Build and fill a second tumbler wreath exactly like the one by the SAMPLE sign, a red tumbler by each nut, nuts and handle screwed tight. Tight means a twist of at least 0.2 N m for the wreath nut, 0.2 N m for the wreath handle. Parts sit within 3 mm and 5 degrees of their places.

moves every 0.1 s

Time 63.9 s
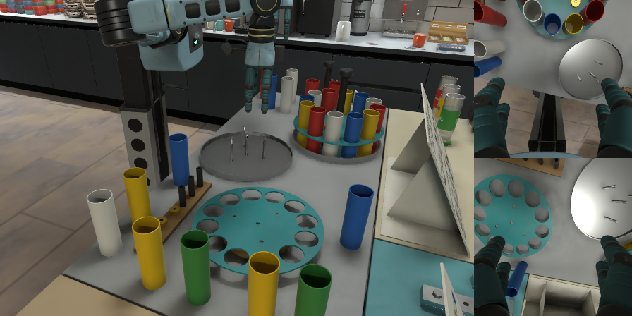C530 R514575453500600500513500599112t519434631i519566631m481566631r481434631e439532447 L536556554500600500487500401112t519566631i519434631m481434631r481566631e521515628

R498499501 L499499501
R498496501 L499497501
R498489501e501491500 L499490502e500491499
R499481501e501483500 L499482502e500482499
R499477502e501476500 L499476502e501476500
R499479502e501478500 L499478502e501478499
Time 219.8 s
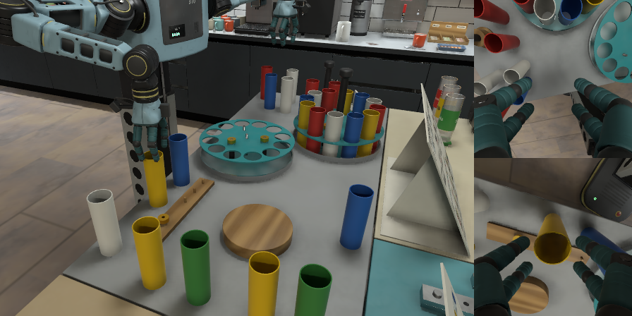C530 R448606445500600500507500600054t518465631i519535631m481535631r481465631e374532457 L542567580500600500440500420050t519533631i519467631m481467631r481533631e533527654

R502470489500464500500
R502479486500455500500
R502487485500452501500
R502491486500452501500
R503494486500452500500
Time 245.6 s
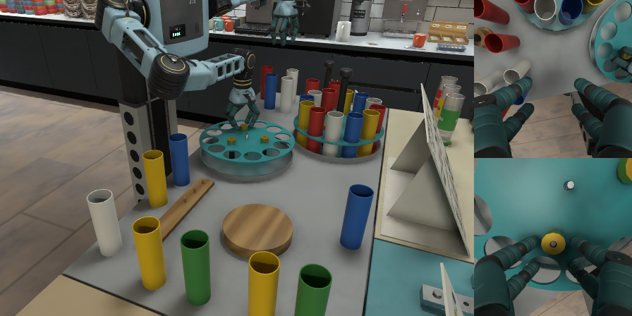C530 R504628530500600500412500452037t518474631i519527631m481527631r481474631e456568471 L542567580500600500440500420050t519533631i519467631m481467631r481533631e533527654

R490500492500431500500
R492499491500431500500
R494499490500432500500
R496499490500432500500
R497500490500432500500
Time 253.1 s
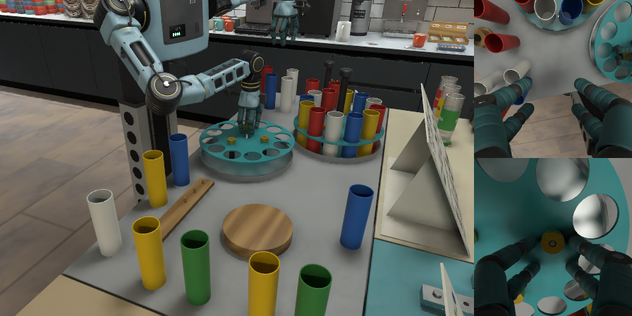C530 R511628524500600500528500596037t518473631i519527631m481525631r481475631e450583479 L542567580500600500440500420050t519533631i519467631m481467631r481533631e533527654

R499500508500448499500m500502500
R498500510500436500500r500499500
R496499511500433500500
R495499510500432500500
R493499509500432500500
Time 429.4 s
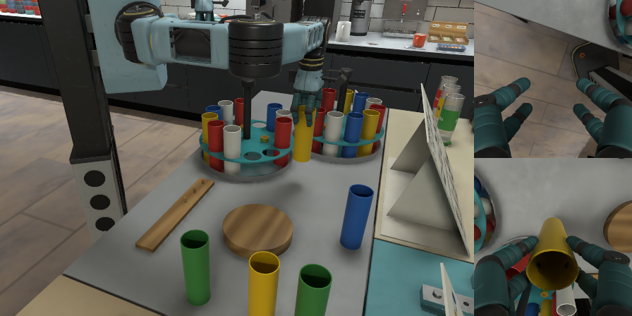C530 R547595469501600500458500409031t519476630i519523630m481523630r481476630e509535402 L469566602500600500491500400055t519536631i519465631m481465631r481535631e398535619

Ri501480493m501481494r501520493
Ri501480493m501481494r501520493
Rt499510497i501481493m501481493r501520493
Ri501481493m501482493r501519493
Ri501482494m501482494r501519494
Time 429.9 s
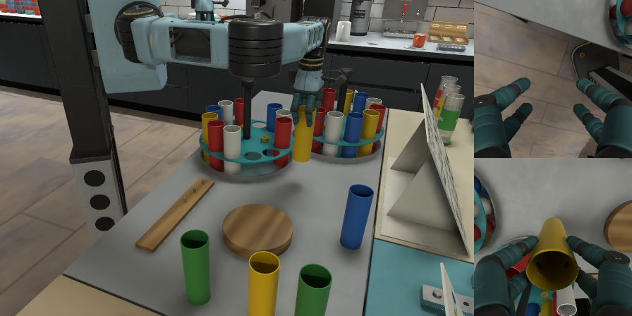C530 R547595469500600500458500409031t519476630i519523630m481523630r481476630e509535402 L469567602500600500491500400055t519536631i519465631m481465631r481535631e398535619

Ri501482494m501482494r501519494
Ri501481493m501482493r501520493
Ri501481493m501482493r501520493
Ri501481494m501482494r501520493
R499499500i501481494m501482494r501520493
R497490505i501481493m501481493r501520492
R494478512500499500500i501481493m501482493r501520493
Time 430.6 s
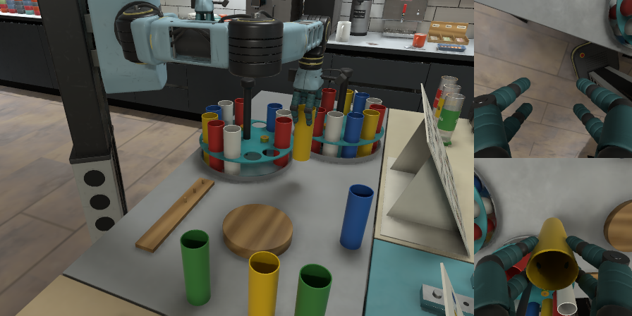C530 R547593469501600500458500409031t518476630i519523630m481523630r481476630e509535402 L469567602500600500491500400055t519536631i519465631m481465631r481535631e398535619

R490461522i501481493m501482493r501520493
R487449531500498500500i501481493m501481493r501520493
R483451543500498500500i501481493m501481493r501520493
R479463554500497500500i501481493m501481494r501520493
R476479563i501481493m501481494r501520493
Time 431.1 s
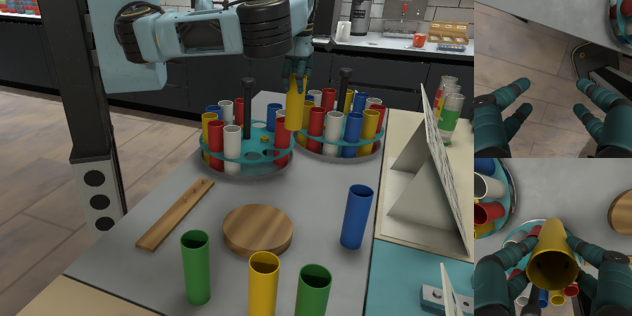C530 R540576485501600500460500408031t518476630i519523630m481523630r481476630e513528412 L469567602500600500491500400055t519536631i519465631m481465631r481535631e398535619

R474490568500497501500i501481493m501481494r501520493e518489554
R473496571i501481493m501481493r501520493e515490559
R472498572501499500500i501481493m501481493r501520493
R472499572501501500500i501481493m501481493r501520493
R472499571501502500500i501481493m501481493r501520493
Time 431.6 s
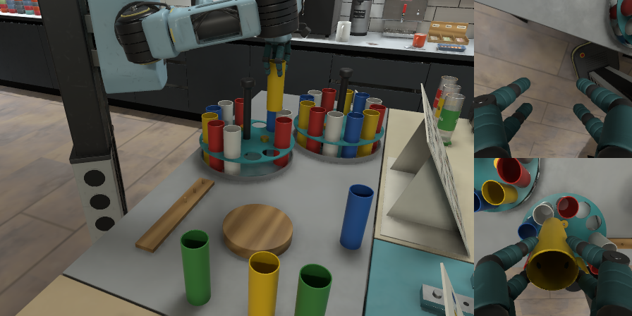C530 R529575515500600499462499408031t518476630i519523630m481523630r481476630e519524437 L469567602500600500491500400055t519536631i519465631m481465631r481535631e398535619

R474500566501503500500i501481493m501481493r501520493
R477501558i501481493m501481493r501520493
R482501546502503499500i501481493m501481493r501520493
R486501535i501481493m501481493r501520493
R492500521t500510498i501481493m501481493r501520493
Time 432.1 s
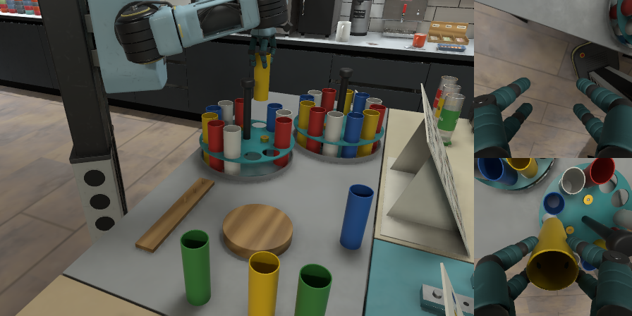C530 R521575535500600499458499409031t518476630i519523630m481523630r481476630e516524459 L469567602500600500491500400055t519536631i519465631m481465631r481535631e398535619

R496500510i502481493m502481493r501520493
Ri502481493m502481493r502520493
Ri502482493m502482493r502519493
Rt499509498i502482494m502483494r502518494
Ri502483494m502483494r502518494
R499504498i502483494m502484495r502518494
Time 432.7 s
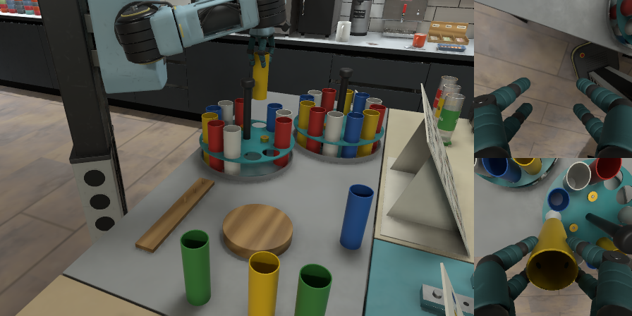C530 R520575538500600500458500409031t518475631i519523630m481522630r481476630e515524461 L469567602500600500491500400055t519536631i519465631m481465631r481535631e398535619

R500515498i502484494m502484494r502517494
R501529498t500509498i502484495m502484495r502517495
R501541498i502484495m502484495r502517495
R500545498i502484495m502484495r502517495
R499542498i502484495m502484495r502518494
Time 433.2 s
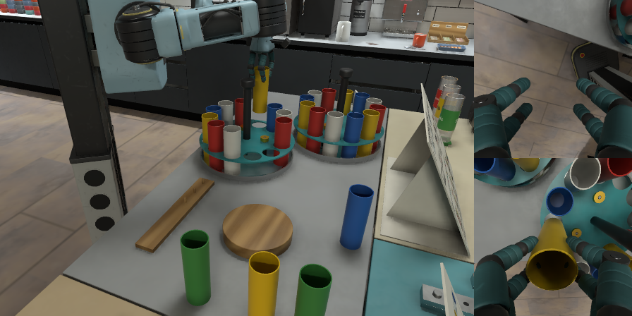C530 R520589538500600500458500409031t519475631i519523630m481522630r481476631e516529461 L469567602500600500491500400055t519536631i519465631m481465631r481535631e398535619

R499535498t499508498i502484495m502485495r502518494
R499527499i502484495m502485495r502518494
R499520499i502484495m502485495r502518494
R499511499i502484495m502484495r502518494
Rt500509498i502484495m502484495r502518494
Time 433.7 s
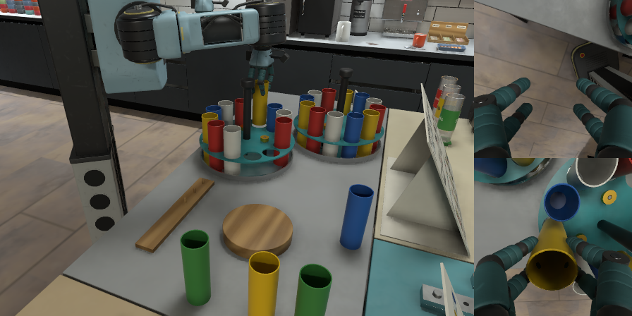C530 R520599538500600500458500409031t518475631i519523630m481523630r481476631e517535462 L469567602500600500491500400055t519536631i519465631m481465631r481535631e398535619

Ri502484495m502484495r502518494
Ri502484495m502484495r502518494
Ri502484495m502484495r502518494
Ri502484495m502485495r502518494
Ri502484495m502485495r502518494
R500500498i502484495m502485495r502518494
R500504498i502484495m502485495r502518494
R500509498i502484495m502485495r502518494
R499518499i502484495m502485495r502518494
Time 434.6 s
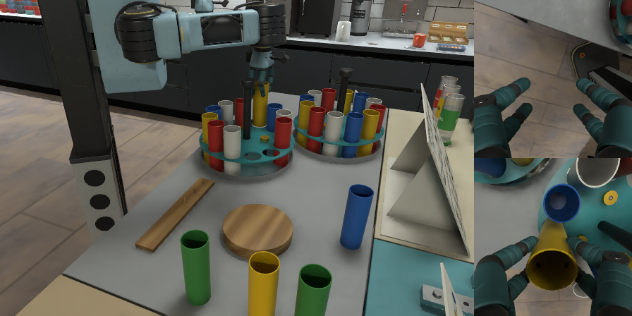C530 R521600538501600500458500409031t519475631i519523630m481523630r481476631e517536461 L469567602500600500491500400055t519536631i519465631m481465631r481535631e398535619

R499526499i502484495m502485495r502518494
R498533499i502484495m502485495r502518494
R499535499500500500500i502484495m502485495r502518494
R499531499i502484495m502485495r502518494
R499523499i502484495m502485495r502518494
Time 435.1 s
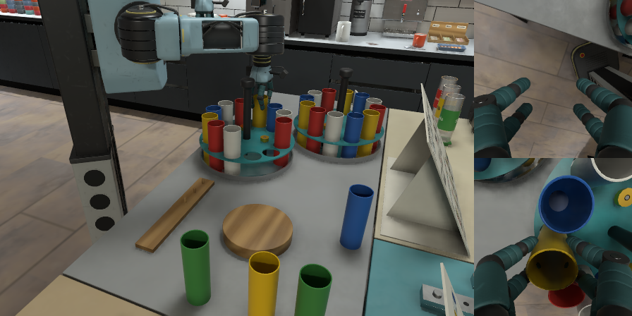C530 R520612538500600500458500409031t519475631i519523630m481523630r481476631e516542463 L469567602500600500491500400055t519536631i519465631m481465631r481535631e398535619

R499514499i502484495m502485495r502518494
Ri502484495m502485495r502518494
R499501498i502484495m502485495r502518494
Ri502484495m502485495r502518494
Ri502484495m502485495r502518494
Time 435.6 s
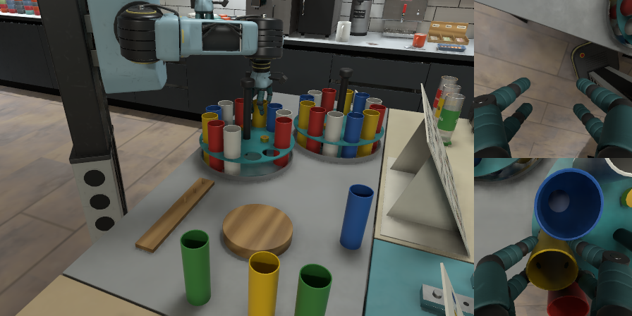C530 R520616538500600500458500409031t519475631i519523630m481523630r481476630e516543463 L469567602500600500491500400055t519536631i519465631m481465631r481535631e398535619

Ri502484495m502485495r502518494
Rt500505499i501490497m501491497r501511497
Rt500501500i500498500m500498500r500502500
Rt500498500i500502500m500502500r500498500
Rt500496500i500504500m500504500r500496500
R500501499t500492500i500509500m500509500r500492500
Rt500490500i500512500m500512500r500490500
Rt500494500i500508500m500508500r500493500
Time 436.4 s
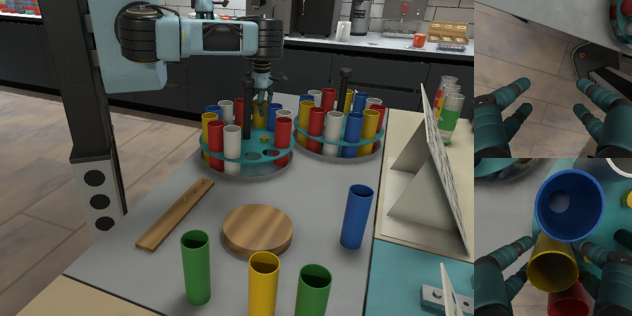C530 R520617538500600500458500409044t519469631i519529631m481529631r481470631e516544463 L469567602500600500491500400055t519536631i519465631m481465631r481535631e398535619

hold
R499495499r500499500
R499484499
R499470498
R499457498
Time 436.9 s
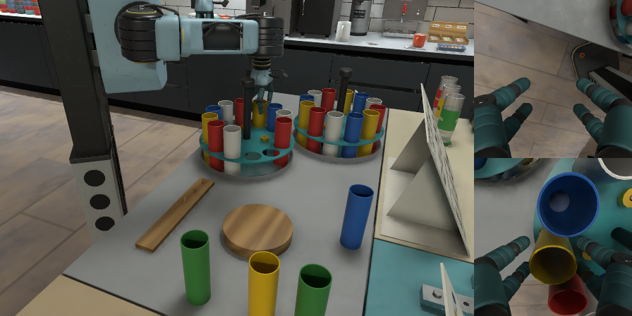C530 R520614538500600500458500409054t519465631i519535631m481535631r481465631e516542463 L469567602500600500491500400055t519536631i519465631m481465631r481535631e398535619

R505453492
R520457478
R535467461499499501500
R546480448500498501500
R549490440
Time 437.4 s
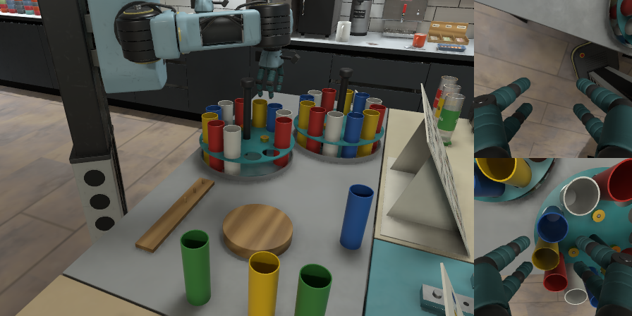C530 R528597531500600500458500409054t519465631i519535631m481535631r481465631e519534452 L469567602500600500491500400055t519536631i519465631m481465631r481535631e398535619

R549497436500498500500
R546500434499498499500
R543502432499498499500e497497453
R540502431499498500500e495498456
R537502429499498500500
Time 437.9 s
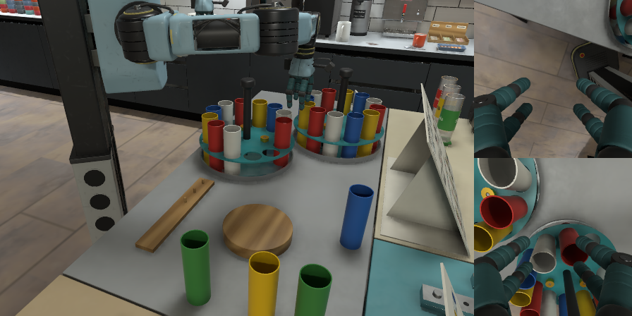C530 R550597502500600500462500408054t519465631i519535631m481535631r481465631e520534432 L469567602500600500491500400055t519536631i519465631m481465631r481535631e398535619

R534502427
R531503425
R527503424500499499500
R523504423500498499500
R520504422
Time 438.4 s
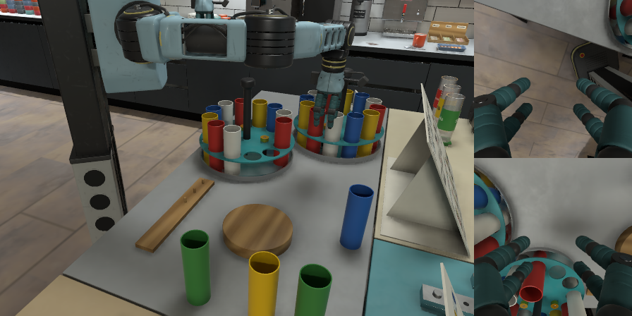C530 R563598472500600501464501407054t519465631i519535631m481535631r481465631e514535413 L469567602500600500491500400055t519536631i519465631m481465631r481535631e398535619

R516504421499499500500
R513504420
R509504420
R505505420
R502505420
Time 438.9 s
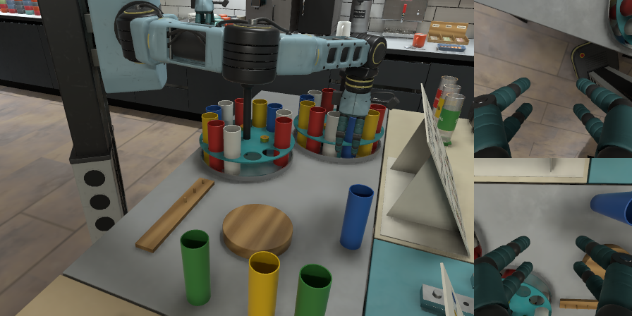C530 R570600443500600501465501407054t519465631i519535631m481535631r481465631e506537398 L469567602500600500491500400055t519536631i519465631m481465631r481535631e398535619

R499505423
R497504430
R495503441e483499484 Le501501500
R495503454
R496502468
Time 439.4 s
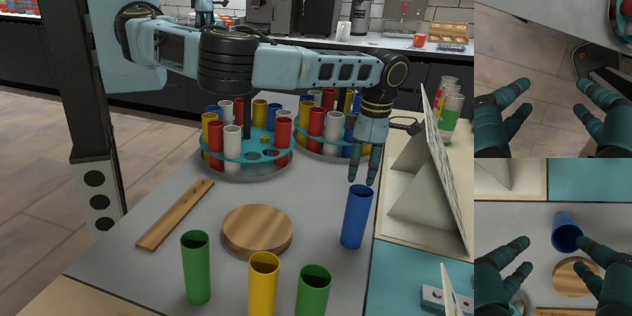C530 R570602412500600501465501407054t519465631i519535631m481535631r481465631e497537389 L469566602500600500491500400055t519536631i519465631m481465631r481535631e398535619

R497501482
hold
hold
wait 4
R499499501
hold
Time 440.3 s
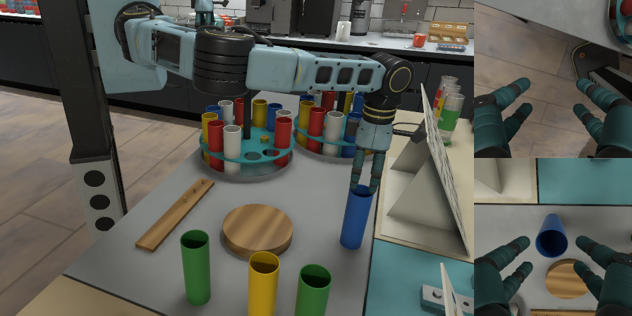C530 R569602407500600500464500407054t519465631i519535631m481535631r481465631e496537388 L469566602500600500491500400055t519536631i519465631m481465631r481535631e398535619

hold
hold
R498509501
R498519501
R498523501
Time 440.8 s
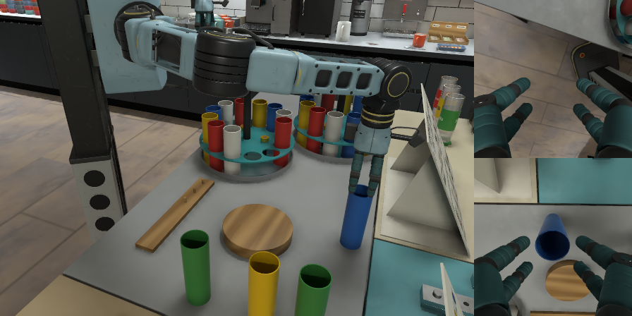C530 R569606408500600500464500407054t519465631i519535631m481535631r481465631e496538388 L469566602500600500491500400055t519536631i519465631m481465631r481535631e398535619

R499521500
R499522500
R499524500
R499523500
R499518500
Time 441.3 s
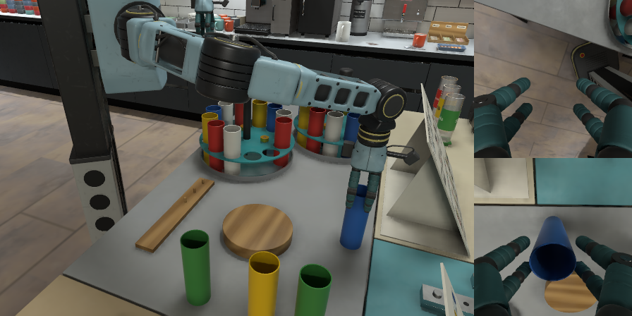C530 R569616408500600500464500407054t519465631i519535631m481535631r481465631e497541389 L469566602500600500491500400055t519536631i519465631m481465631r481535631e398535619

R499511500
hold
hold
hold
Rt500506500i500494500m500494500r500506500
Rt500503500i500496500m500496500r500504500
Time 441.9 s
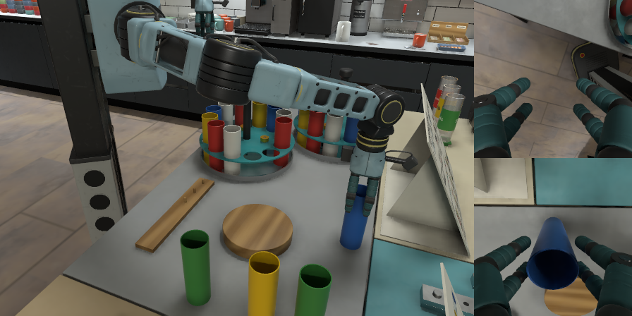C530 R569618408500600500464500407052t519466631i519534631m481534631r481466631e498542390 L469566602500600500491500400055t519536631i519465631m481465631r481535631e398535619

Rt500512498i500481497m500481497r500519497
Rt500505500i500495500m500495500r500505500
Rt500504501i500496501m500496501r500504501
Rt500506499i500489498m500491499r500510498
Rt500518494i500472489m500473490r500528489
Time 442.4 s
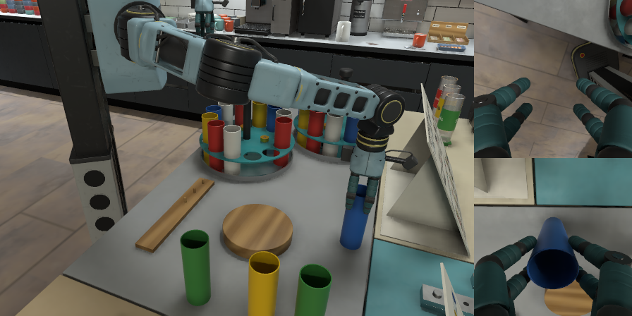C530 R569617408500600500464500407035t519474631i519525631m481524631r481475631e498542390 L469566602500600500491500400055t519536631i519465631m481465631r481535631e398535619

Rt500527489i500460479m500461480r500539479
R499497500t500522492i500465483m500467484r500535483
R497485502t499519493i500469486m500471486r500531486
R495470505t499516495i500471488m500473488r500529488
R490451512500499500500t499515495i500473489m500475489r500527489
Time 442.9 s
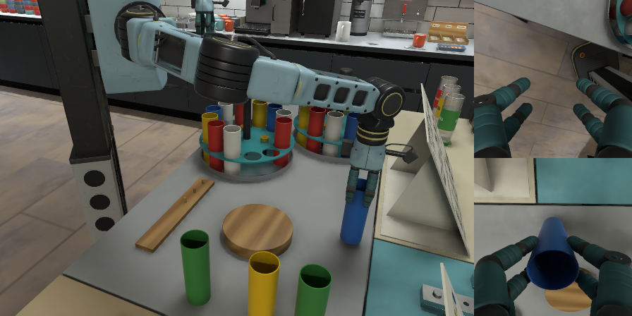C530 R569612408500600500464500407032t519476630i519524630m481522630r481476630e497541389 L469566602500600500491500400055t519536631i519465631m481465631r481535631e398535619

R486436518500498500500t499514496i500474490m500476490r500526490
R483427523i500475491m500477491r500525491
R481424525500498500500t499513496r500524491
R479428528i500476491m500478491e494484497
R475435532500498501500e497485499
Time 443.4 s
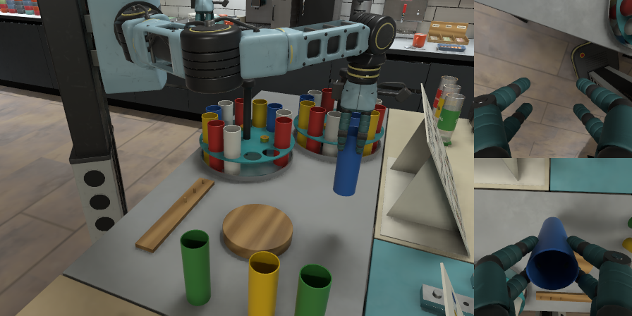C530 R561584418501600500467500406032t519476630i519524630m481522630r481476630e492535385 L469566602500600500491500400055t519536631i519465631m481465631r481535631e398535619

R467452543500498501500e500487501
R459470554500497501500
R453484562500497502500
R451489565500497502500
R450491566501497502500
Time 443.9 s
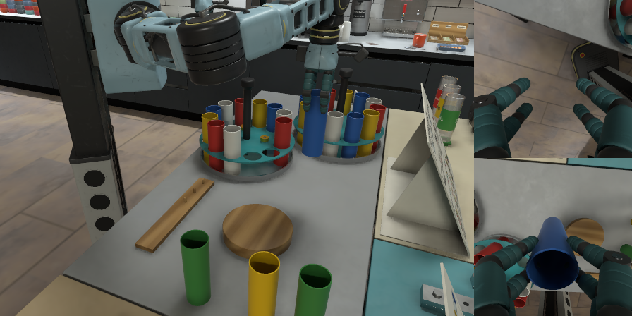C530 R544573440501600499470499405032t519476630i519524630m481522630r481476630e492531385 L469566602500600500491500400055t519536631i519465631m481465631r481535631e398535619

R450493566501496501500
R450494566501496501500e520487518
R450495566501496501500
R449497565501496501500
R451502564501496501500
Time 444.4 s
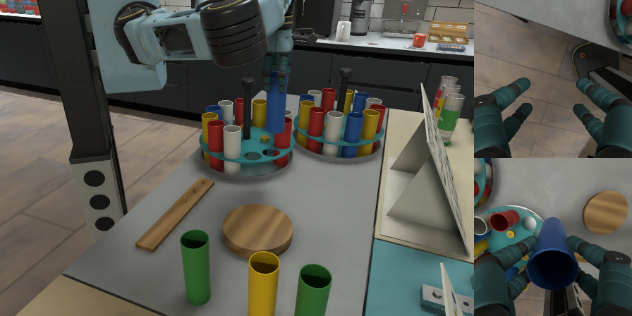C530 R524571467501600499475499403032t519476630i519524630m481522630r481476630e500526393 L469567602500600500491500400055t519536631i519465631m481465631r481535631e398535619

R457510555
R466517543501498501500
R479524525
R489529512
R496540503
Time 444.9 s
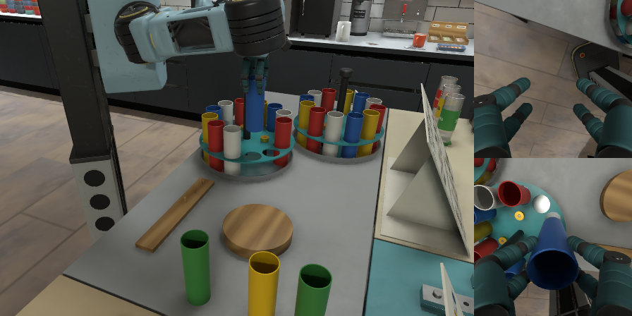C530 R513579481501600499478499403032t519476630i519524630m481522630r481476630e509526405 L469567602500600500491500400055t519536631i519465631m481465631r481535631e398535619

R498548499e503516500
R498549499
R498542499501499500500
R499530499
R499520499
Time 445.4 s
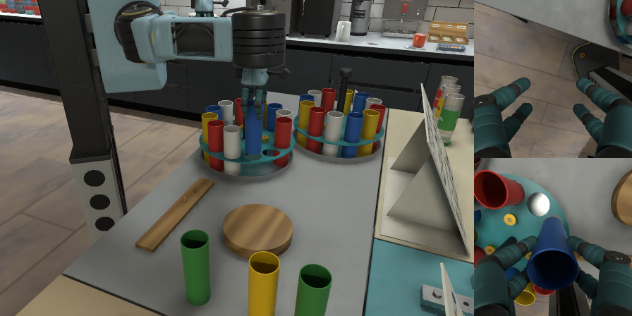C530 R513597481500600500478500402032t519476630i519524630m481522630r481476630e510532405 L469567602500600500491500400055t519536631i519465631m481465631r481535631e398535619

R499511499
hold
hold
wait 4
R500499498
hold
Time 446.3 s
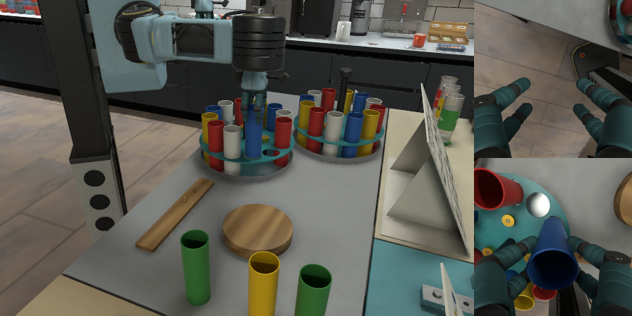C530 R513599481500600500478500402032t519476630i519524630m481522630r481476630e510533405 L469567602500600500491500400055t519536631i519465631m481465631r481535631e398535619

hold
hold
R498501499
R498503498
R498506498
R498511498
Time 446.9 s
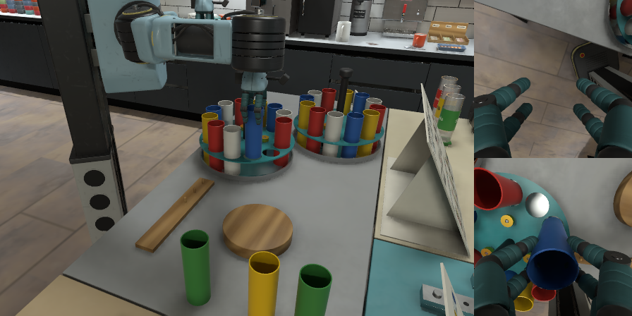C530 R513599480500600500478500402032t519476630i519524630m481522630r481476630e510534405 L469567602500600500491500400055t519536631i519465631m481465631r481535631e398535619

R499520499
R499528499
R499534499
R499535499t499512497i501476491m501478491r501524491
R499530499
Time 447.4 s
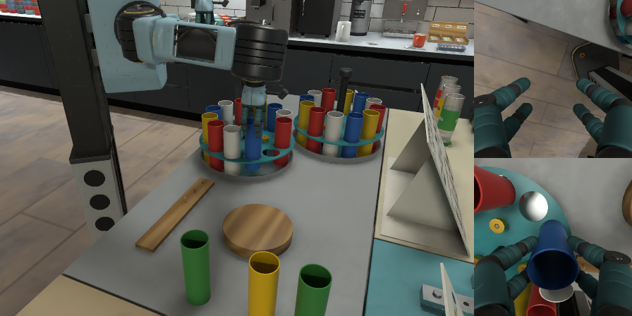C530 R513611480500600500478500402032t519476630i519524630m481522630r481476630e511539406 L469567602500600500491500400055t519536631i519465631m481465631r481535631e398535619

R499521499
R499512499
Ri501476491m501479491r501523491
Ri501476491m501479491r501523491
Ri501477491m501479491r501523491
Ri501476491m501479492r501524491
Ri501476491m501478492r501524491
Rt500507498i501487496m501489496r501512496
Rt501500500i500501500m500500499r500499500
Rt500498500i500502500m500502500r500498500
